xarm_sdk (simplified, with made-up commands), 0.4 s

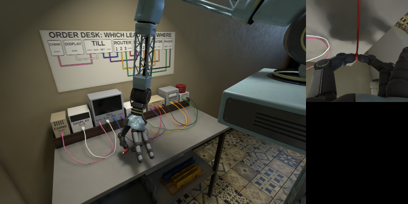R 551 264 881, -13 47 -87, -98 -17 5, 5, tips 0 -16 157, 30 125 156, 0 12 160, -30 111 168. Base. Camera 67 530 1366, 68 -62 -40, -68 -73 -2
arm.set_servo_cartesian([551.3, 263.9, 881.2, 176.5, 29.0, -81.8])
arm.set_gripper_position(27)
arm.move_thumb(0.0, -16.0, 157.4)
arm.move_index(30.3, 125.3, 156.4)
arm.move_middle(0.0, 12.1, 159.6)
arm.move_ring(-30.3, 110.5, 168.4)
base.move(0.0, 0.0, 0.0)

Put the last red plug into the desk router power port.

arm.set_servo_cartesian([569.3, 218.6, 914.2, 177.2, 28.8, -98.1])
arm.set_gripper_position(0)
arm.move_thumb(0.0, 0.3, 146.9)
arm.move_index(30.3, 126.5, 156.1)
arm.move_middle(0.0, -13.5, 141.9)
arm.move_ring(-30.3, 116.2, 163.8)
base.move(0.1, 0.0, 0.0)
